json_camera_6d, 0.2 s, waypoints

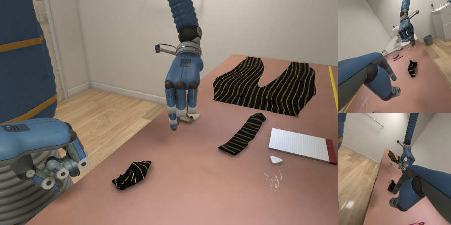R -250 151 586, 18 77 61, 66 -56 51, 7, tips 26 52 198, 29 98 200, 10 70 120, -18 65 106. L 21 25 810, -3 97 26, 13 -25 96, 14, tips 27 -47 198, 28 -103 200, 11 -70 120, -18 -65 106. Camera 521, 0 -89 -46
{"right": {"position": [-0.250, 0.151, 0.586], "rotation": [-0.731, -0.313, 0.606, 0.658, -0.558, 0.505], "gripper": 0.007, "thumb": [0.026, 0.052, 0.198], "index": [0.029, 0.098, 0.200], "middle": [0.010, 0.070, 0.120], "ring": [-0.018, 0.065, 0.106]}, "left": {"position": [0.021, 0.025, 0.810], "rotation": [-0.991, -0.066, 0.114, 0.127, -0.251, 0.959], "gripper": 0.014, "thumb": [0.027, -0.047, 0.198], "index": [0.028, -0.103, 0.200], "middle": [0.011, -0.070, 0.120], "ring": [-0.018, -0.065, 0.106]}}

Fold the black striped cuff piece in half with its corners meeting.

{"right": {"position": [-0.249, 0.151, 0.587], "rotation": [-0.731, -0.313, 0.606, 0.658, -0.558, 0.505], "gripper": 0.007, "thumb": [0.026, 0.051, 0.198], "index": [0.029, 0.098, 0.200], "middle": [0.010, 0.070, 0.120], "ring": [-0.018, 0.065, 0.106]}, "left": {"position": [0.020, 0.026, 0.810], "rotation": [-0.993, -0.055, 0.105, 0.116, -0.264, 0.957], "gripper": 0.016, "thumb": [0.026, -0.044, 0.198], "index": [0.028, -0.105, 0.200], "middle": [0.010, -0.069, 0.119], "ring": [-0.018, -0.064, 0.106]}}
